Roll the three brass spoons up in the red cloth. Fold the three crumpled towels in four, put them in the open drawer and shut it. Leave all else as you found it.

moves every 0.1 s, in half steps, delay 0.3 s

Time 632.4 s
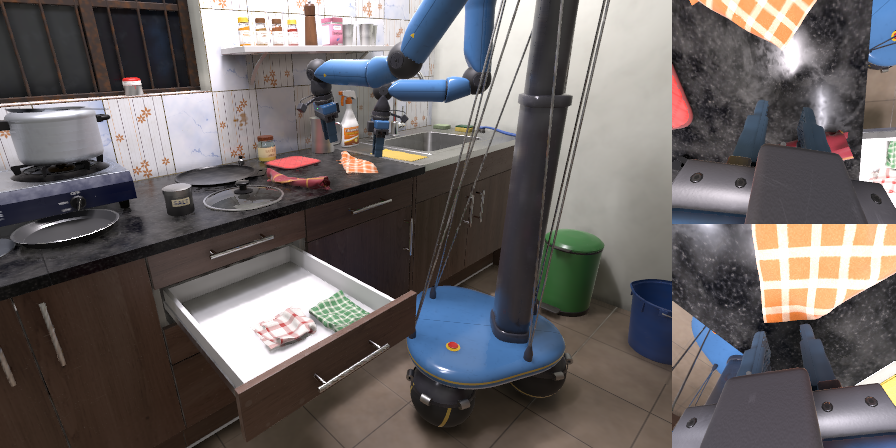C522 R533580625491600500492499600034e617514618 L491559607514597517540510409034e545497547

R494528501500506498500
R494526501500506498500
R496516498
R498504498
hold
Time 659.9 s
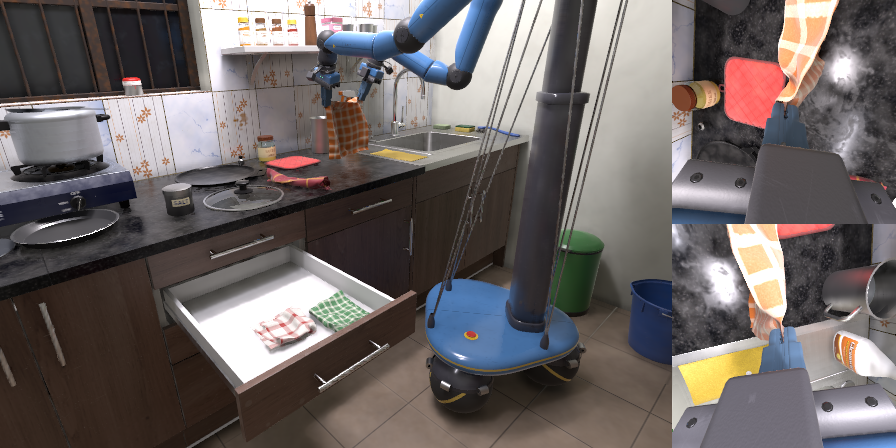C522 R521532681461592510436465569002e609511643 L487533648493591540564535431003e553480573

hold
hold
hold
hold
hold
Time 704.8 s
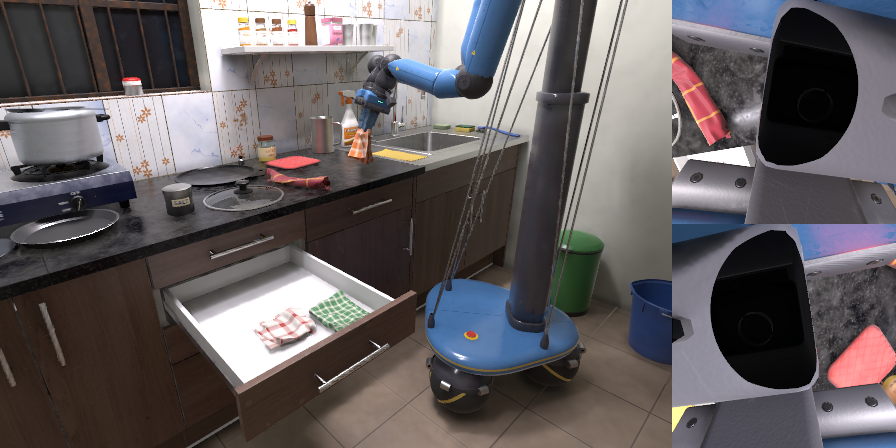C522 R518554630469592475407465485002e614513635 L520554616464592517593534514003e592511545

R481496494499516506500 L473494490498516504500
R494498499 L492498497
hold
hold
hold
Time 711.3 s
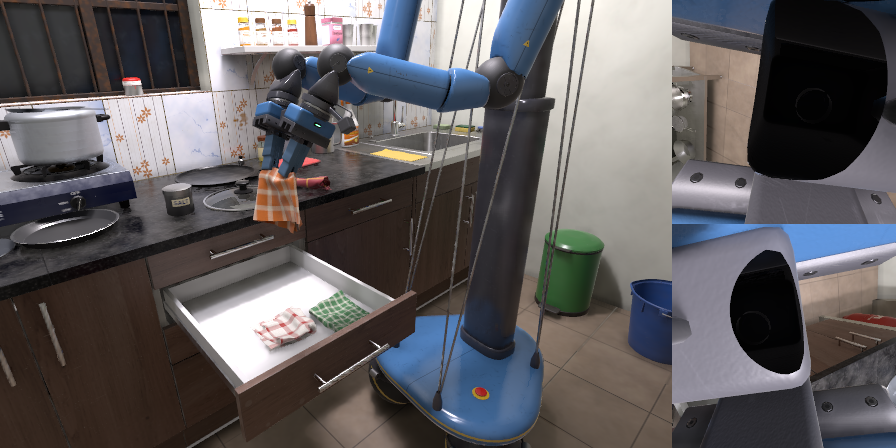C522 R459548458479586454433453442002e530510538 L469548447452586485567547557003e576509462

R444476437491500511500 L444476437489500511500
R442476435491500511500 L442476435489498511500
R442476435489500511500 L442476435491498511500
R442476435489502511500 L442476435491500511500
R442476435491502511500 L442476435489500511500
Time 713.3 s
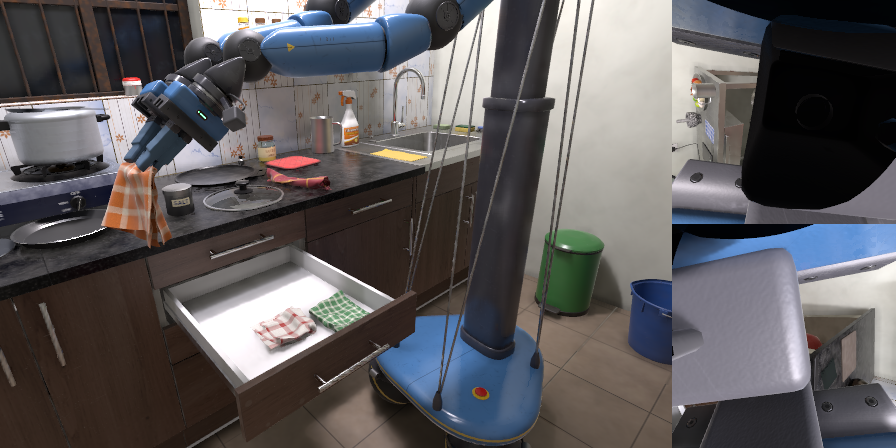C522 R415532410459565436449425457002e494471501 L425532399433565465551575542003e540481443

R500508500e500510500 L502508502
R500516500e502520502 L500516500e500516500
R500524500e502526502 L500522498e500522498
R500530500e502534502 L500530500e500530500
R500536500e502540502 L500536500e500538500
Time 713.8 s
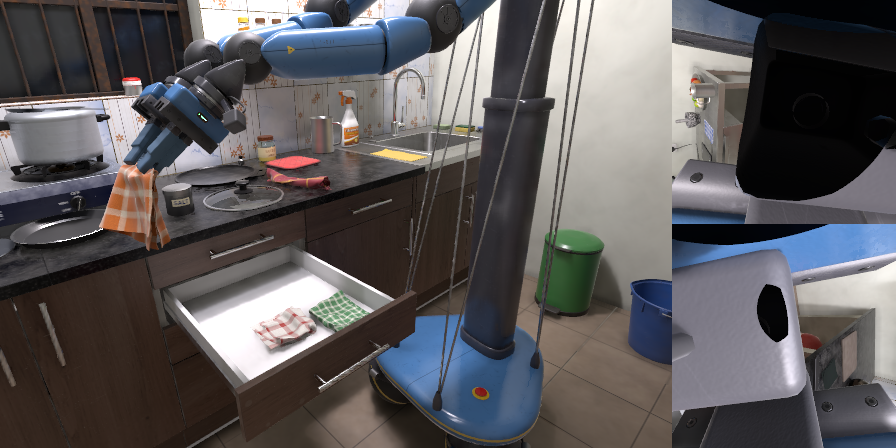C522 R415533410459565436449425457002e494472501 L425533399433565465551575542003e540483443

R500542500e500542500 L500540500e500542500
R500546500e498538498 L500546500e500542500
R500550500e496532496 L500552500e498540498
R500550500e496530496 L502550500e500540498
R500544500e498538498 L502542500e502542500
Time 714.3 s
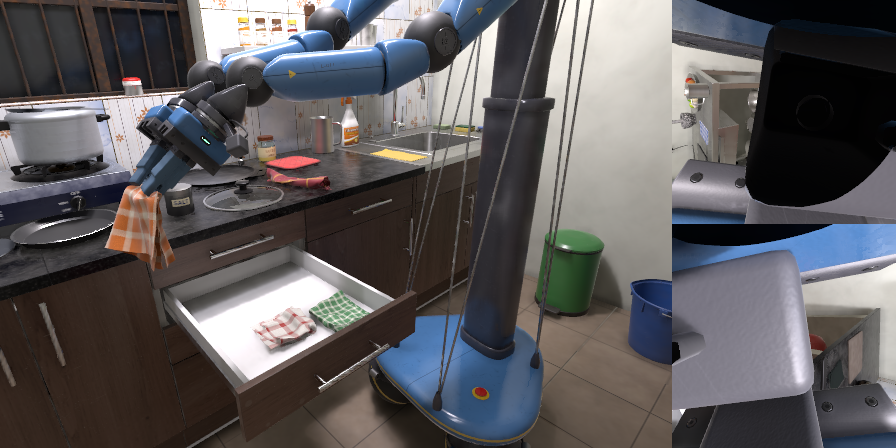C522 R415543410459565436449425457002e494481501 L425543399433565465551575542003e540492443

R500542500e500540500 L500542500e500542500
R500542502e500544502 L500542500e500542500
R500540502e502546502 L502540502e502544500
R500540500e500540500 L502540502e502542500
R500538500e502542500 L500538500e500540500
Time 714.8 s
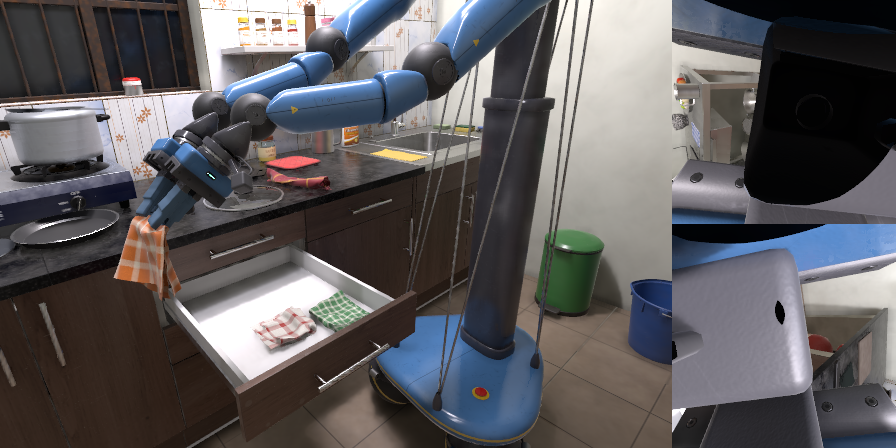C522 R415556410459565436449425457002e493491500 L425556398433565465551575542003e539503443

R500540500e502544502 L500540500e500540500
R500544500e500540500 L500542500e500542500
R500540500e502546502 L500540500e502544500
R500540500e502546502 L500540500e502544500
R500544500e500542500 L502544500e502544500
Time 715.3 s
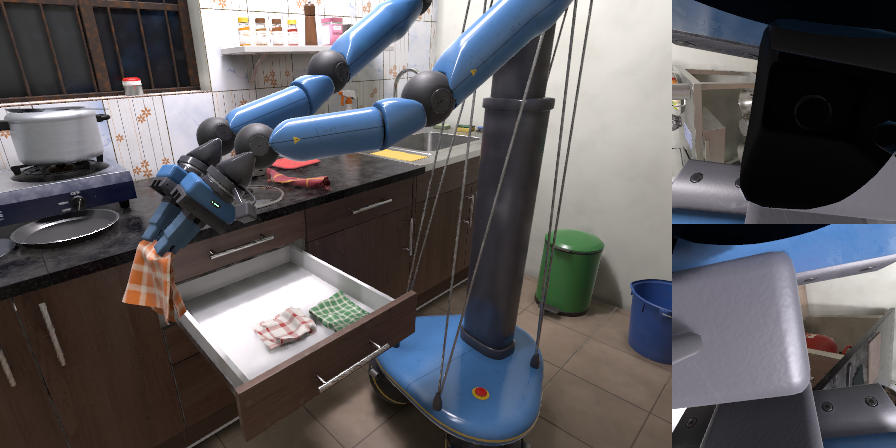C522 R415568410459565436450425457002e493503501 L425568399433565465551575542003e539515443

R500544500e500542500 L502544500e502544500
R500542500e502546502 L500542500e502544500
R500542500e502546502 L500542500e500544500
R500544500e500546502 L500542500e500544500
R500544500e500544500 L502542500e502544500
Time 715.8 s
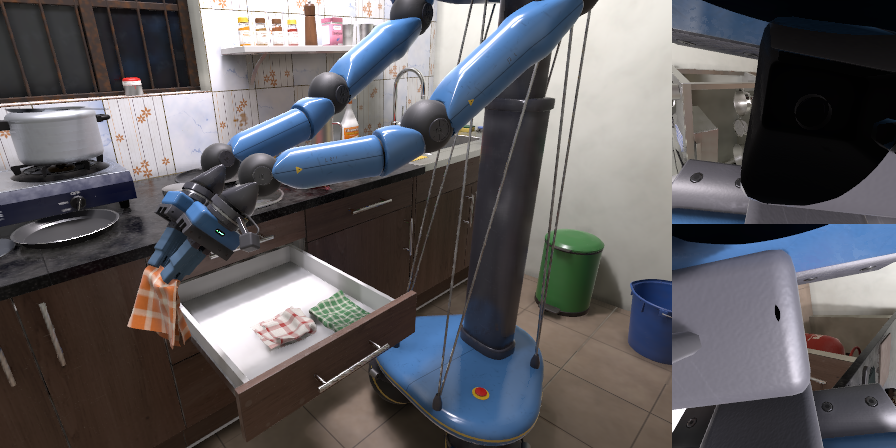C522 R415580410459565436449425457002e493515500 L425580399433565465551575542003e539527443

R500542500e500544502 L502542500e502544500
R500542500e500544502 L500544500e500542500
R500542502e502546502 L500542500e500542500
R500540500e502546502 L500540500e502542500
R500542500e500542500 L502542502e502544500
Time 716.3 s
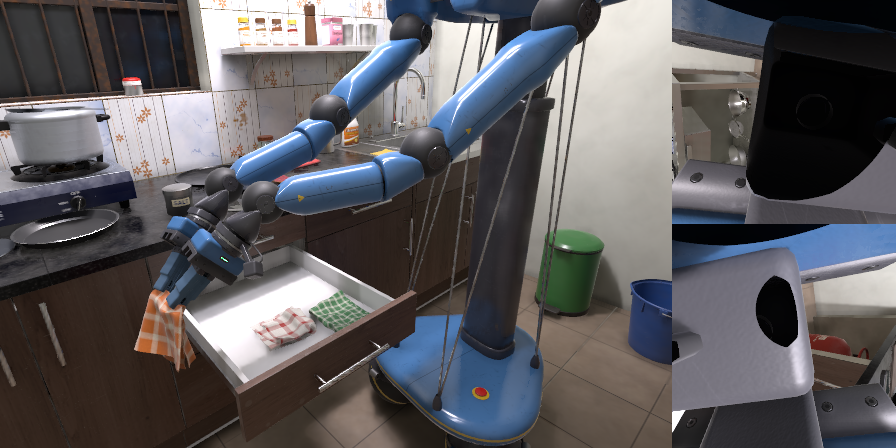C522 R415592410459565436450425457002e493527500 L425592399433565465551575542003e540540443

R500542500e500544500 L502542500e502544500
R500544500e500542500 L500544500e500542500
R500542500e500544502 L500542500e500542500
R500540500e502546502 L500540500e502542500
R500540502e502546502 L500540500e502542500
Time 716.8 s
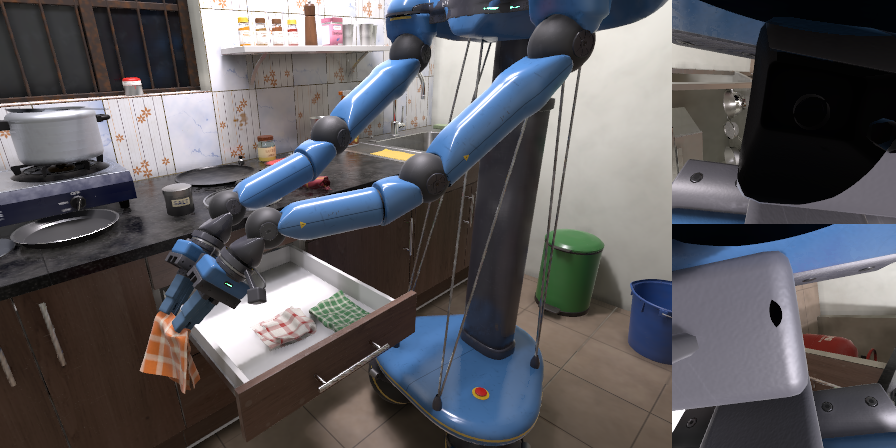C522 R415604410459565436450425457002e493540500 L425604399433565465551575542003e540552443

R500540502e502544502 L500540500e502542500
R500540500e500542500 L502540500e502542500
R500538500e502546502 L502536500e502544500
R500530500e506554505 L500530500e502544500
R500524500e506546505 L500524500e502536500
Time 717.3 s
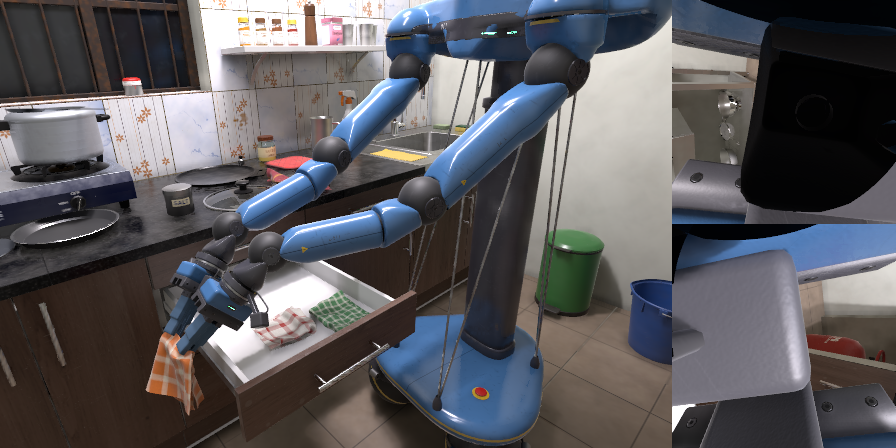C522 R415617410459565436449425457002e493554501 L425617399433565465551575542003e539566443

R500516500e502526502 L502518500e502522500
R500508500e500512500 L500510500e502510500
Re500504500 Le500504500
hold
hold
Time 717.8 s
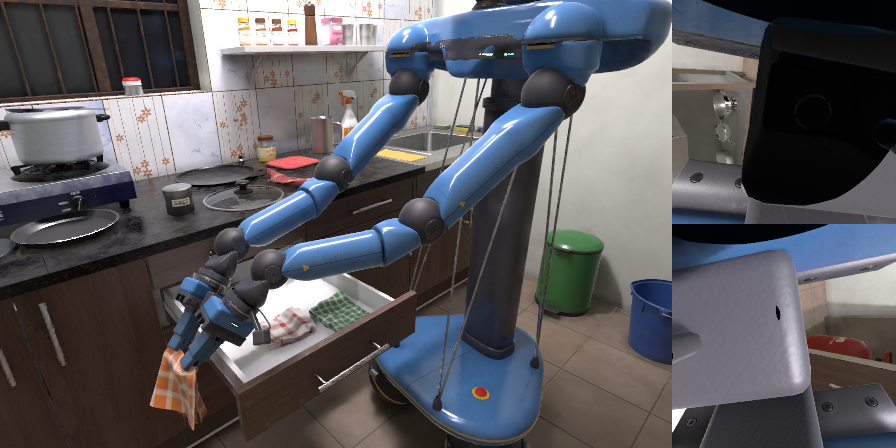C522 R415624410459565436449425457002e494563501 L425624399433565465551575543003e540574443

hold
hold
hold
hold
hold
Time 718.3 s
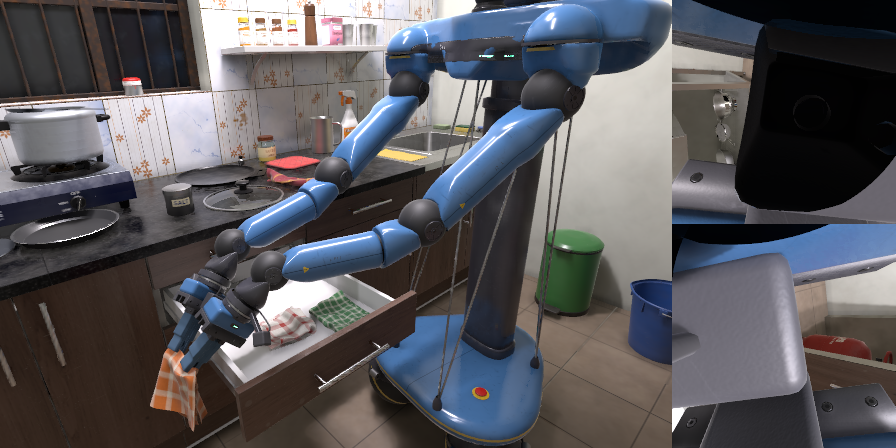C522 R415625410459565436449425457002e494564501 L425625399433565465551575542003e540575443

hold
R517506515 L517506515
R533512529498500500500 L533510529
R539516537 L541512535
R539512535 L539510533500500502500
R539514533 L539514533
R537514533 L537516531
R533516531502502498500 L535516529502500498500
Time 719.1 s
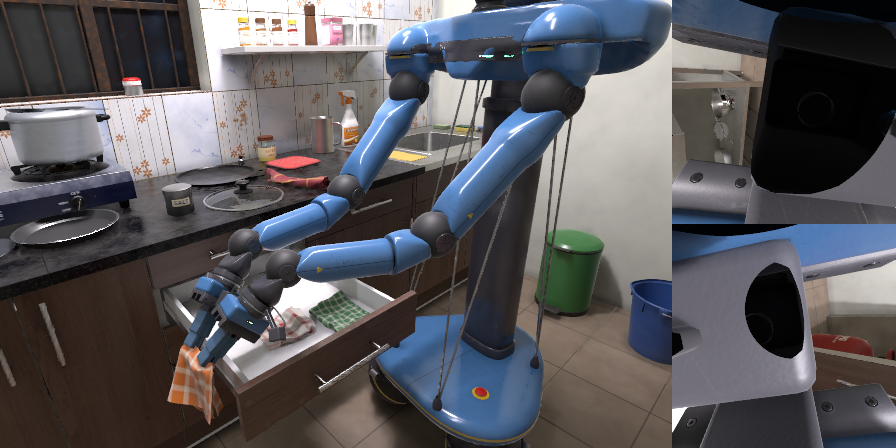C522 R422627416459564435449425458002e501578508 L432627405432565465551575542003e547583446

R530516527504502496500 L532516527503500494500
R530516525505500494500 L530516525505500494500
R530516527505500494500 L530518527505500494500
R530516527505500494500 L530516527505500494500
R532518527505500494500 L530516525505498492500
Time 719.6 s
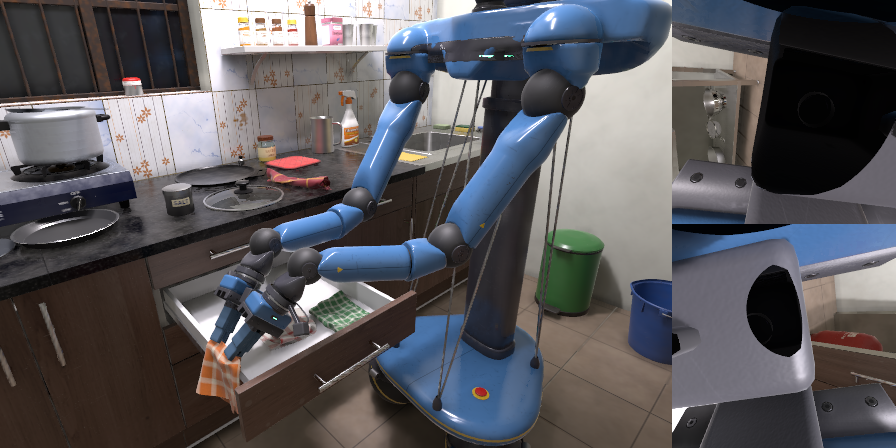C522 R433632425461567437447428456002e512591518 L442632414434568467553573544003e559593452

R530520525507498489500 L530520525507498489500
R528522524509498487500 L528522524509498487500
R528522524511498485500 L528524524511498485500
R528522524511498485500 L528522524511500485500
R526522524509498485500 L528522524509500485500
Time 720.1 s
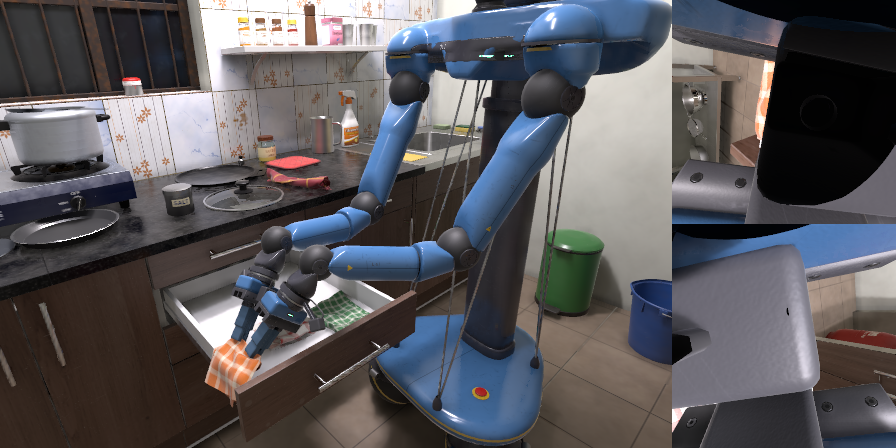C522 R440636432466573441442434452002e517595523 L450636420440574471558566549003e563596454

R528522524509498485500 L528522524509498485500
R524518520509500487500 L524518520509498487500
R519514516507500489500 L519514516507498489500
R519512516507498491500 L517512515507500491500
R517510517507498491500 L517512515507500491500
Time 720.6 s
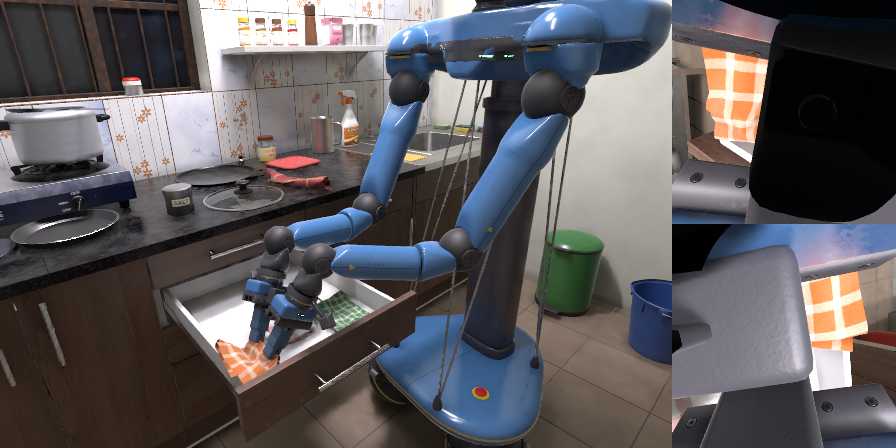C522 R448643438478582447435447446002e518596525 L457643427451584477565552555003e564597455

R517510515505500490500 L519512514505498490500
R517510515505500490500 L519512516505498490500
R515508515507498491500 L517510515505500492500
R513506513505500494500 L515506511505500494500
R513506511506500495500 L513506511505500494500
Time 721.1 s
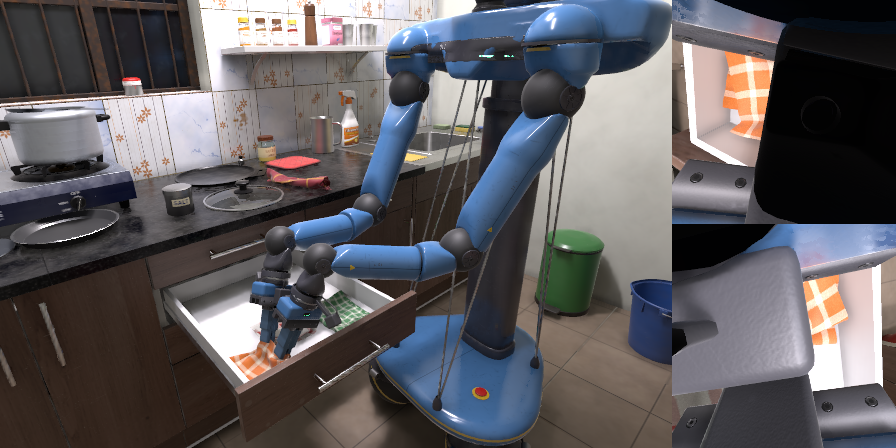C522 R453646443486587452430457443002e519597526 L463646431460590482569543558003e565597456

R513506511506500495500 L513504511505500494500
R509502507 L509502507
hold
hold
hold
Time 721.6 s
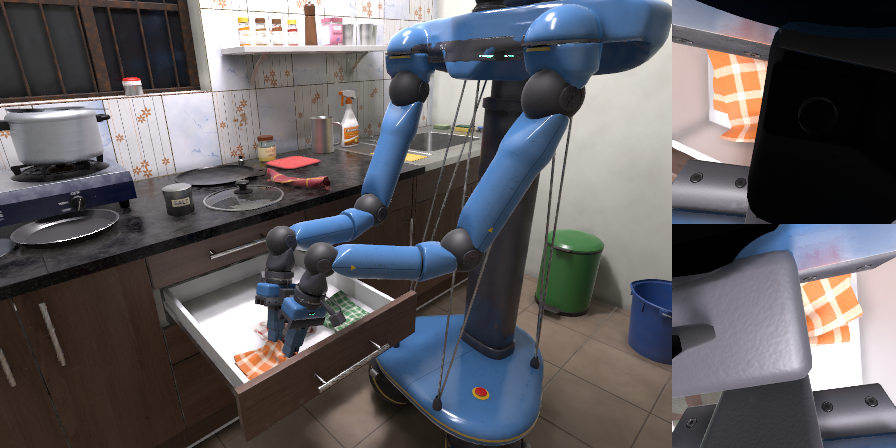C522 R457648446491590456428464440002e520597527 L466648434465593487571536560003e566597456

R502502502 L500504502
R503504506502500498500 L502508504
R503504508 L504510504
R503504506500498498517 L504510504500500500516
R504502504 L504506502500500498500
R502500504502500500500 L502502502
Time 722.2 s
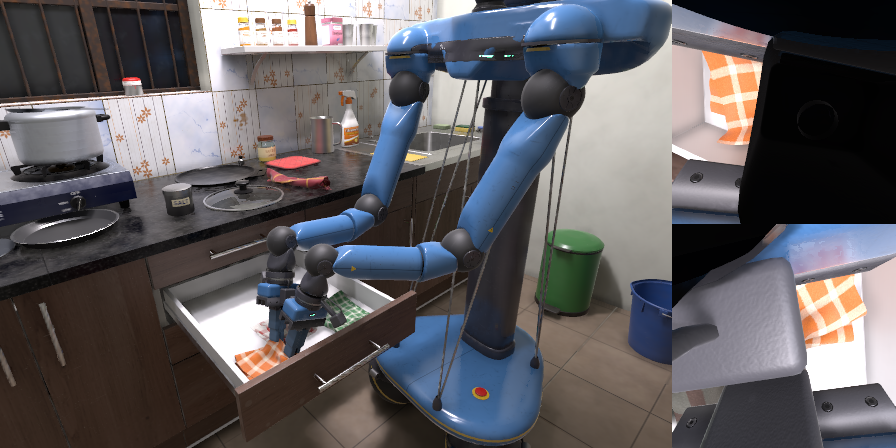C522 R457648446492590457428465440002e520598527 L467649435465593487571535560003e566598457

R502498504 L502498502502500498500
R502498502502500498500 L502498502
L502498502
R502498500
L500498502502500498500
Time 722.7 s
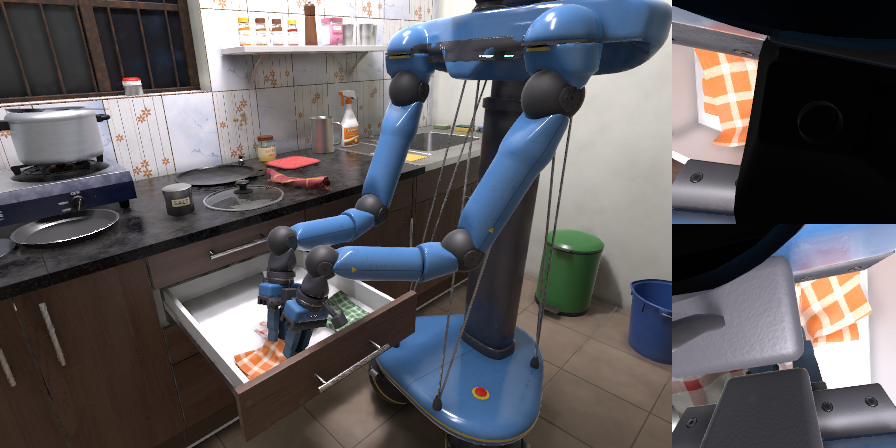C522 R458649448493590458428466439019e520598527 L468650436466593487572534561019e566598457

hold
L500500500500500500500
hold
hold
R500486502 L502486502
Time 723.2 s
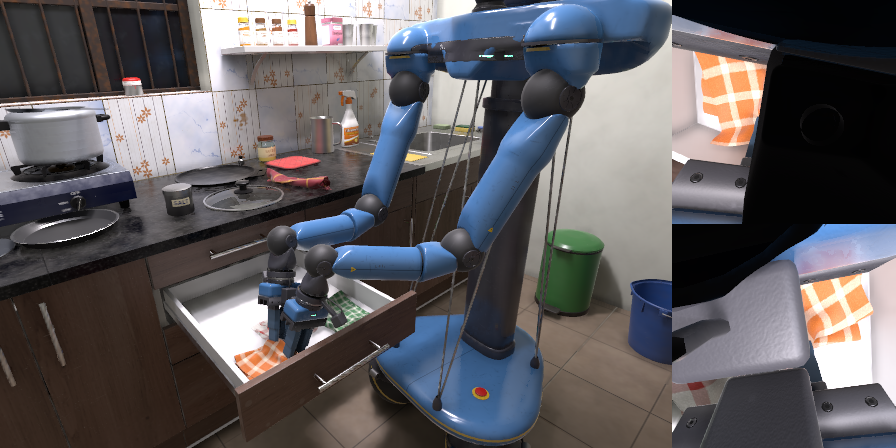C522 R458649448494591458428467439019e520598527 L468650436467594488572533561019e566598457

R502472504 L504474502
R502468504 L504468502
R502470502 L504470502
R502470502 L502470502
R502466502 L502468504
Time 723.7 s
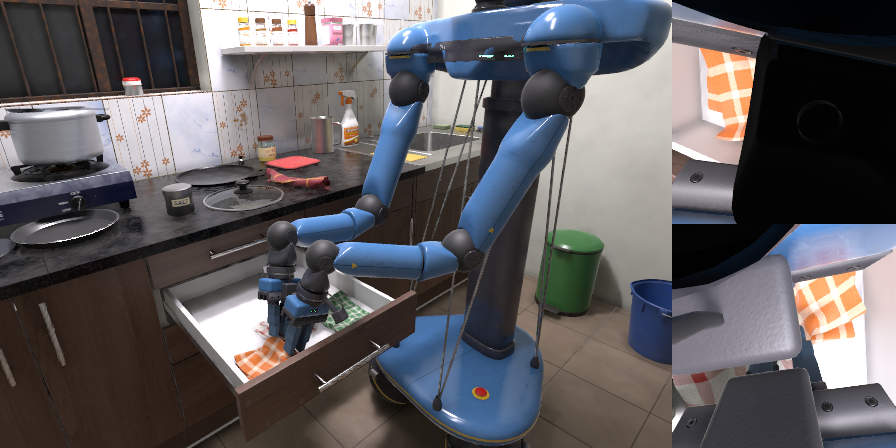C522 R459645448494591458428467439019e520598528 L468647436467594488572533561019e566598457

R504450504 L505450506500500502500
R508432505498502502500 L509432507500502504500
R511424507 L511424507503502506500
R509430507 L509428507503502506500
R504458504500498500500 L504458504
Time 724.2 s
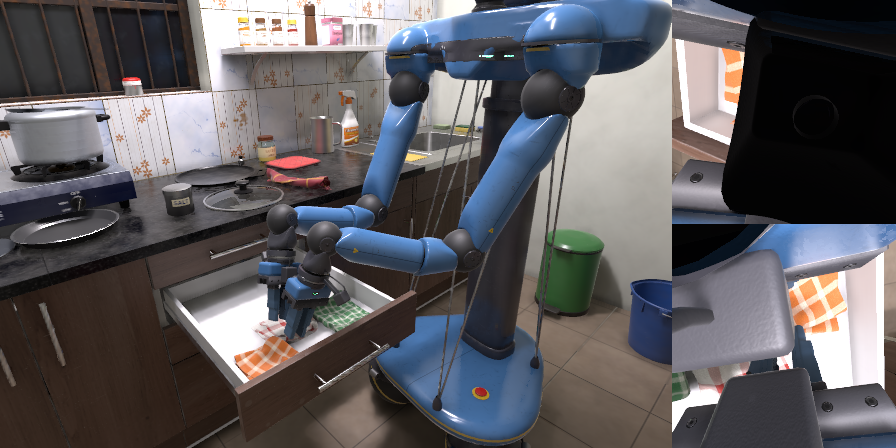C522 R460633449493590458428466439019e520598527 L469635437466593488572534561019e567598457

hold
R500500500500500500500 L500500500
hold
R502496502 L504496498502500500487
R505478514497502506500 L519490490510502505500
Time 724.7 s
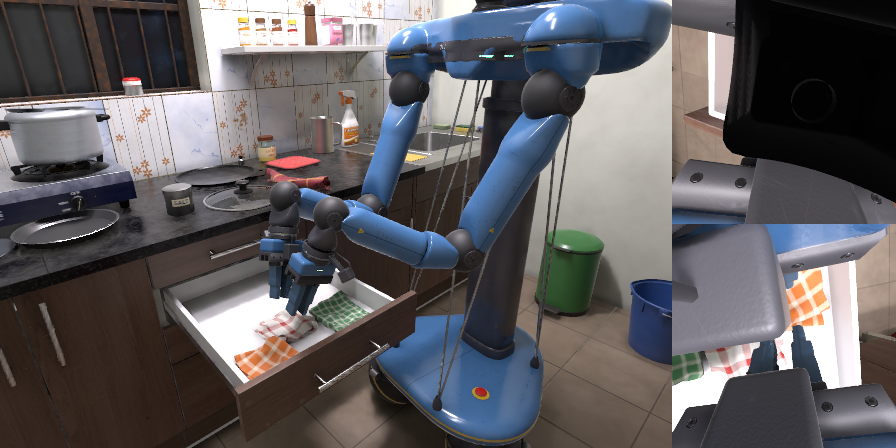C522 R461622450492590457428465440019e520597527 L471623438463592490572536560019e567598457

R510462527493504513500 L535482483521504510500
R513454533493504515500 L544478480525504514500
R513452533495506516500 L544476480525504514500
R513452533495506514500 L542476480525504512500
R511454533493504515500 L542476480525504512500
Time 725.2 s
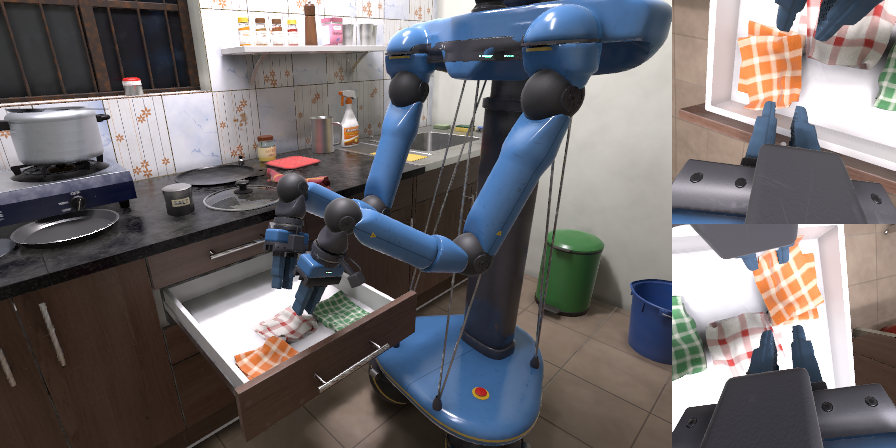C522 R463616454486588455429459442019e522599529 L476620436458591500571533562013e570600455

R511454533493504515500 L544478480525504512500
R513456533493504515500 L544480480525504512500
R510464525495504510500 L544498478525502512500
R506474518499504508500 L542518476527498514500
R505478516499504506500 L542528476529496514500
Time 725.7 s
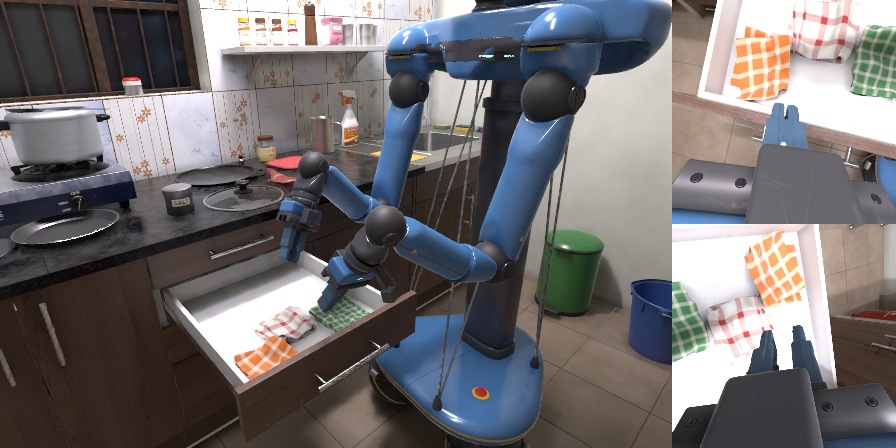C522 R466602464471582451434445449019e529603536 L489614430448582523570526567002e581603451

R507478515499502506500 L544528474527496512500
R505478516499502506500 L544528476527496512500
R505478516499502506500 L544528476527496514500
R505478516499502506500 L544526474527496514500
R505478516497504506500 L544526474527496512500
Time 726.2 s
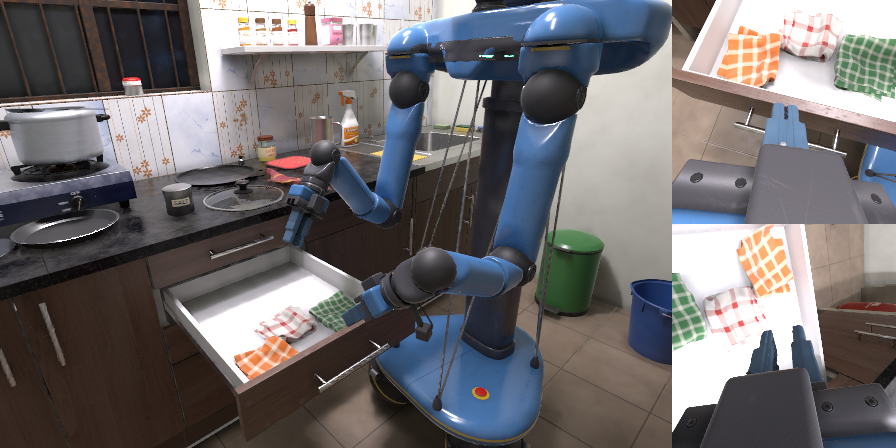C522 R468595469463578450437439452019e532604539 L501619423438566542566515574002e592605451

R505478516497504506500 L544526474527496512500
R505480514498502504500 L542524476527496512500
R505488508 L525514486517498507500
hold
hold
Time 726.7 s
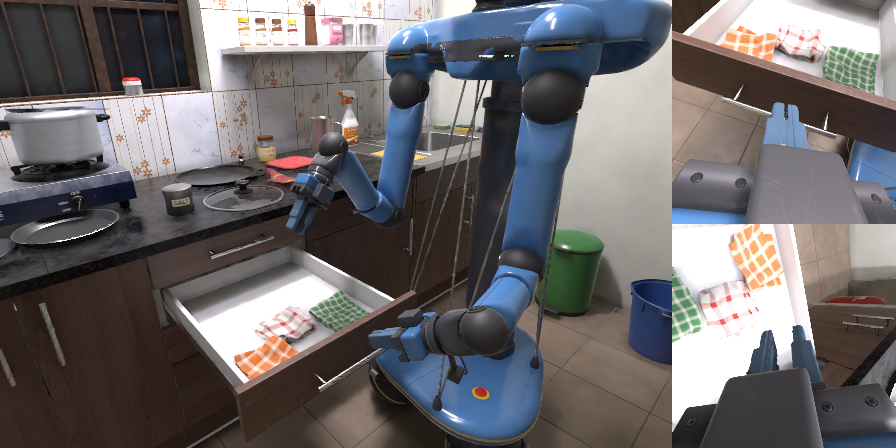C522 R470589473457574449439434455019e534605540 L513627416429545554561503579002e598606451

hold
hold
R500498500500500502500
L500510504500500502500
L499528510502502504500
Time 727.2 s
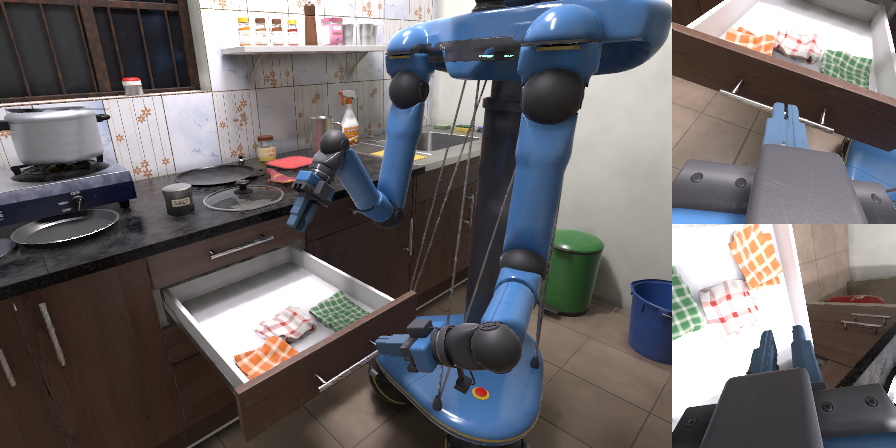C522 R470588474457574449439434455019e534605540 L515628415428541556561500579002e599606451

L497540514506502505500
L495542514507502507500
L495544516505502508500
L497542516505502508500
L495536516505502506500
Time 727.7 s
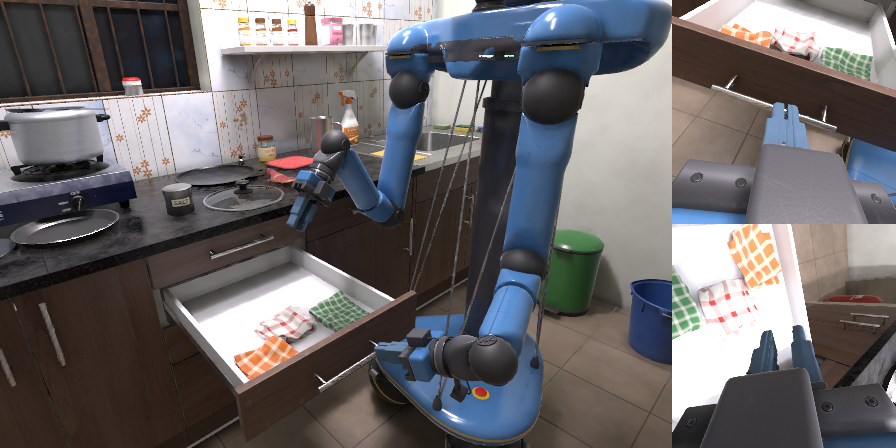C522 R470588474456574449440434455019e534605540 L515634417427536558562499578002e599606451

L489526515502500504500
L487520515502500502500
L485518517502502502500
L485518517502500502500
L485518517502500502500
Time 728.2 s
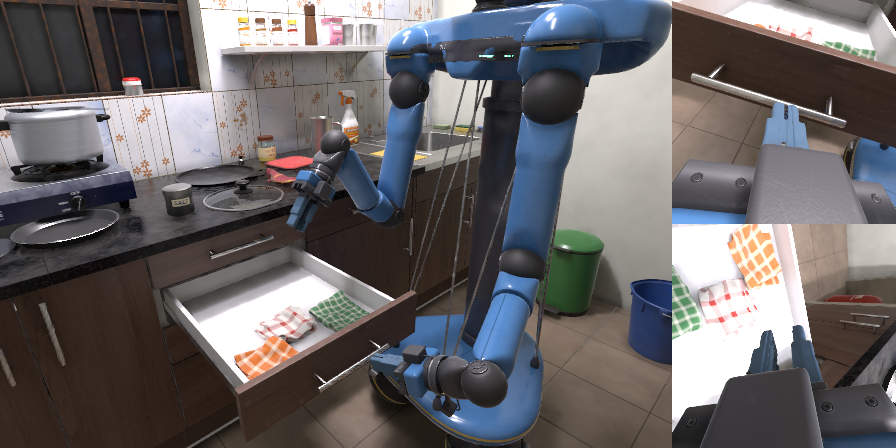C522 R470588474456574449440434455019e534605540 L513644421426530560563500577002e598606451

L489514513
L496504504500500502500
hold
hold
L496502504
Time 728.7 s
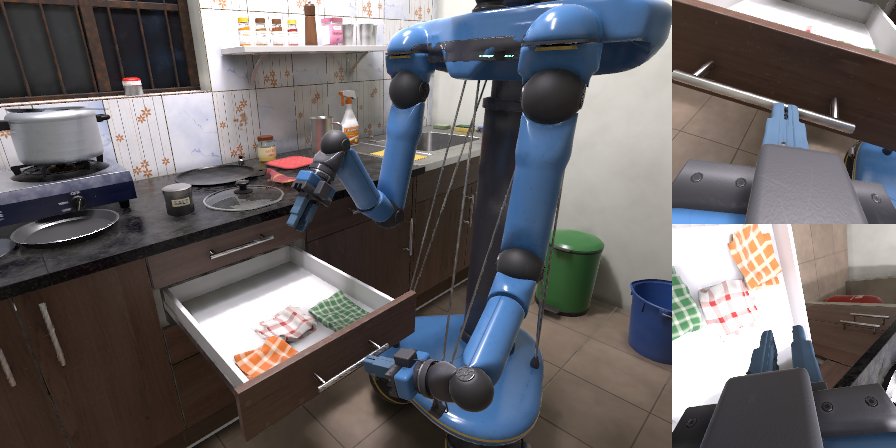C522 R470588474456574449440434455019e534605540 L509648425426527562564500577002e597606450

L495502508
L493504511
L493504513
L489504517
L484502523498500498500
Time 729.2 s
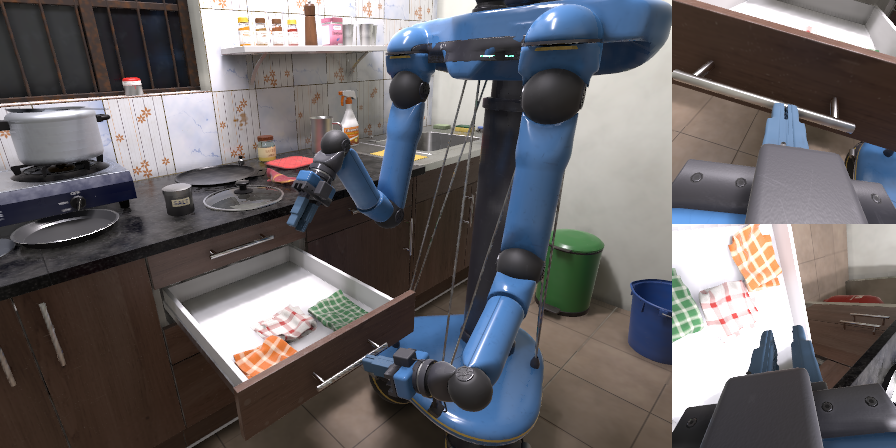C522 R470588474456574449440434455019e534605540 L509648426426526561564500577002e597606451

L480502526498498496500
L480502528
L475502534
L467502541498498498500
L464502545
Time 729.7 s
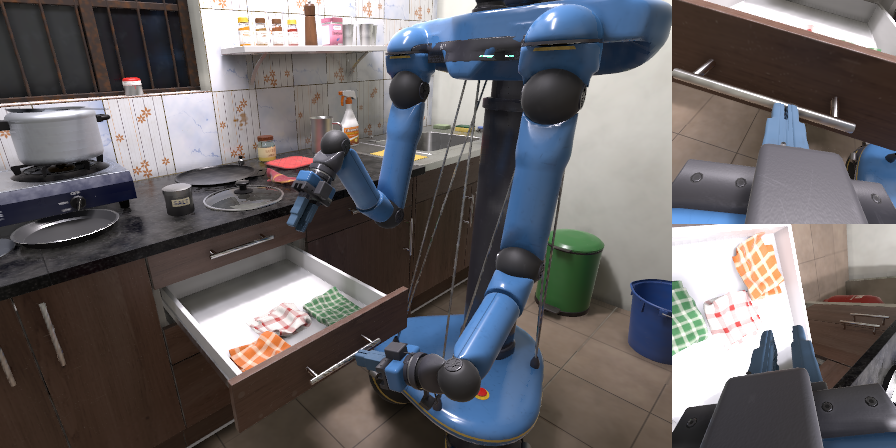C522 R470588474456574449440434455019e534605540 L505648431425528560563500578002e597606453

L464502545
L464502543500498496500
L464502543498498496500
L464502543498498498500
L464502543
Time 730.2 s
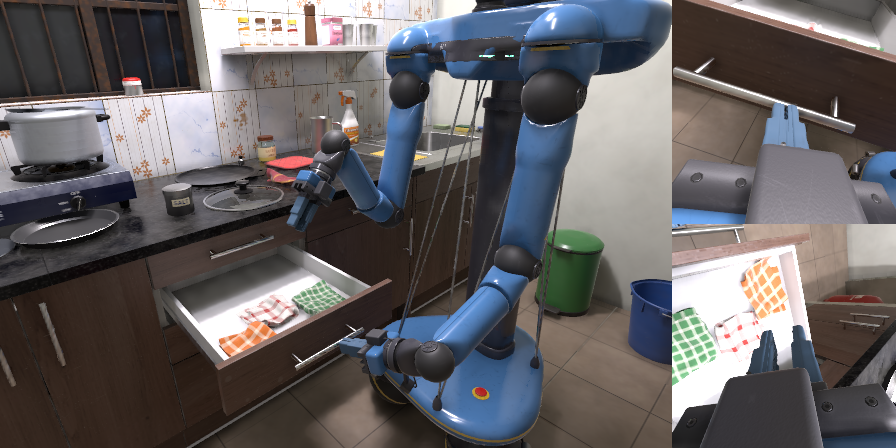C522 R470588474456574449440434455019e534605540 L495649442425529559562500579002e598607456

L462502543498498498500
L461502541
L463502541498498498500
L463500541
L463500541500498498500
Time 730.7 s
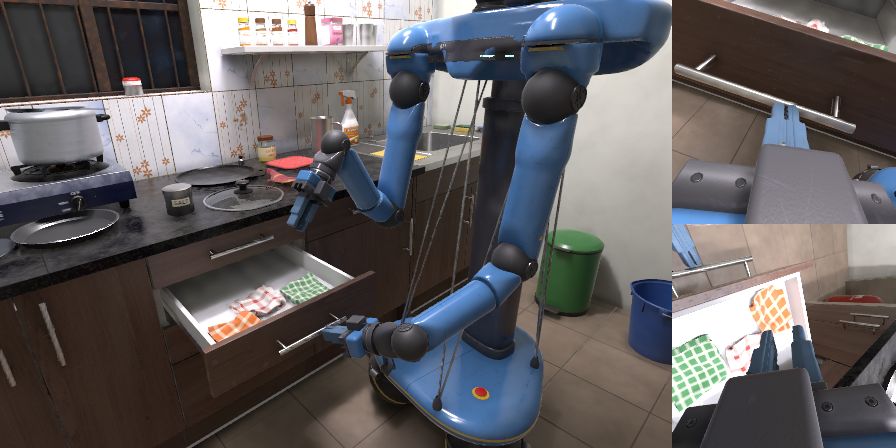C522 R470588474456574449440434455019e534605540 L485649454424532557560500580002e597607458

L463500541498498498500
L463500541498498498500
L461500541498498498500
L461500541498498498500
L463500541500498498500
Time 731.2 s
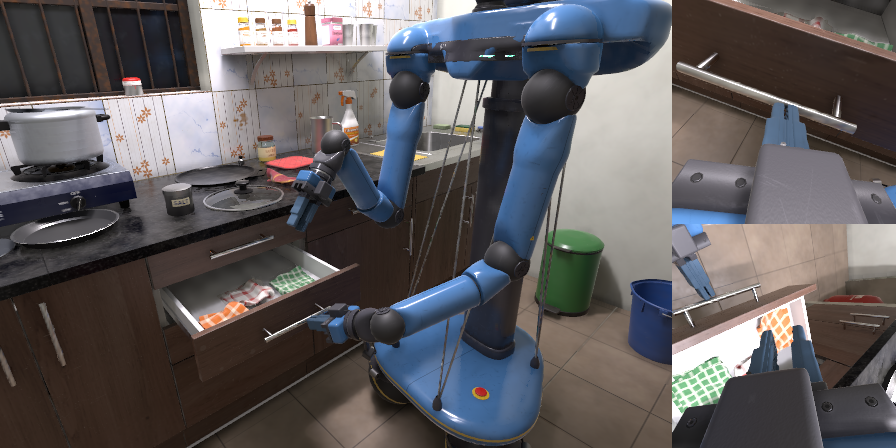C522 R470588474456574449440434455019e534605540 L475649466424534555559500581003e593606459

L463500541500498498500
L463502541498498498500
L463502541498498498500
L463502541500498498500
L461502541500498498500
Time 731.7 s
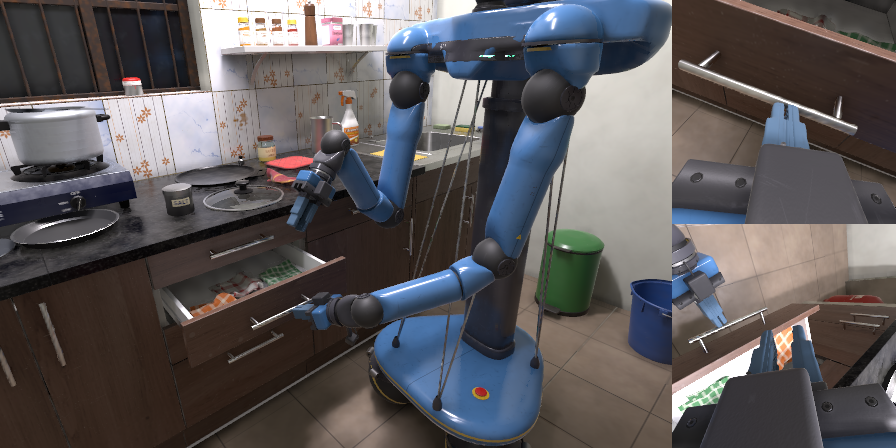C522 R470588474456574449440434455019e534605540 L465649478423536554557500582003e586605460

L463502539498498498500
L469500535498498498500
L476500528
L478500526500498498500
L478500524
